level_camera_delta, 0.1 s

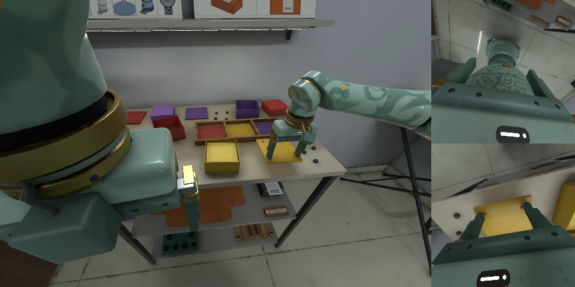R 223 351 361, 0 100 0, -99 0 -11, 87. L -86 188 69, 0 100 0, 98 0 22, 110. Base. Head -13 40. Camera 416, 0 65 76, 100 0 0

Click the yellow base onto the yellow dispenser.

R458473502500502500494 L499500500
